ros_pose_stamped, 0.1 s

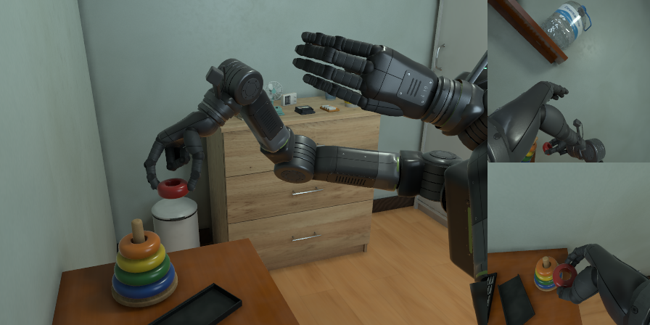R 677 -203 170, 22 45 -87, 89 -45 -1, 49, tips 16 15 124, 24 79 125, 6 79 125, -10 43 56, -22 42 51. L 463 -33 396, 44 -89 12, -81 -45 -38, 96, tips 15 12 123, 21 -106 124, 4 -106 125, -13 -107 122, -28 -104 102. Camera 741 492 466, -25 -90 -36, -96 28 -3
right_pose: {position: {x: 0.6772, y: -0.2028, z: 0.1700}, orientation: {x: -0.824, y: -0.505, z: -0.216, w: 0.138}}
right_gripper: {position: 0.0490}
right_thumb: {thumb_x: 0.0158, thumb_y: 0.0148, thumb_z: 0.1243}
right_index: {index_x: 0.0236, index_y: 0.0791, index_z: 0.1251}
right_middle: {middle_x: 0.0061, middle_y: 0.0786, middle_z: 0.1250}
right_ring: {ring_x: -0.0098, ring_y: 0.0430, ring_z: 0.0562}
right_little: {little_x: -0.0217, little_y: 0.0418, little_z: 0.0512}
left_pose: {position: {x: 0.4630, y: -0.0334, z: 0.3961}, orientation: {x: 0.486, y: -0.454, z: 0.700, w: 0.260}}
left_gripper: {position: 0.0960}
left_thumb: {thumb_x: 0.0150, thumb_y: 0.0120, thumb_z: 0.1231}
left_index: {index_x: 0.0211, index_y: -0.1056, index_z: 0.1242}
left_middle: {middle_x: 0.0040, middle_y: -0.1062, middle_z: 0.1253}
left_ring: {ring_x: -0.0126, ring_y: -0.1069, ring_z: 0.1215}
left_little: {little_x: -0.0281, little_y: -0.1044, little_z: 0.1022}

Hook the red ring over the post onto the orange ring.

right_pose: {position: {x: 0.7161, y: -0.1771, z: 0.1713}, orientation: {x: -0.826, y: -0.499, z: -0.225, w: 0.136}}
right_gripper: {position: 0.0346}
right_thumb: {thumb_x: 0.0165, thumb_y: 0.0323, thumb_z: 0.1215}
right_index: {index_x: 0.0225, index_y: 0.0697, index_z: 0.1241}
right_middle: {middle_x: 0.0060, middle_y: 0.0693, middle_z: 0.1231}
right_ring: {ring_x: -0.0100, ring_y: 0.0428, ring_z: 0.0559}
right_little: {little_x: -0.0210, little_y: 0.0409, little_z: 0.0519}
left_pose: {position: {x: 0.4633, y: -0.0327, z: 0.3959}, orientation: {x: 0.485, y: -0.454, z: 0.700, w: 0.260}}
